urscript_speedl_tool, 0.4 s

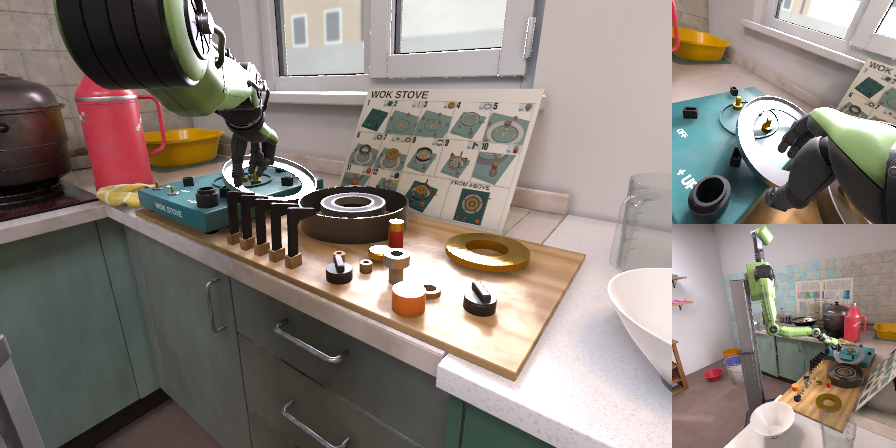R -180 178 766, -25 95 21, 34 -12 93, 49, tips 15 15 125, 24 78 125, 6 80 125, -10 41 66. Base. Camera 1097, -1 35 94, 100 2 0

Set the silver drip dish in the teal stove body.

speedl(in_tool([-0.005, -0.002, 0.014, 0.00, -0.01, 0.00]), a=5)
rq_move(164)
set_thumb([0.000, 0.006, 0.000])
set_index([0.000, -0.016, 0.000])
set_middle([0.000, -0.014, 0.000])
set_ring([0.000, 0.000, 0.000])
set_base([0.000, 0.000, 0.000])
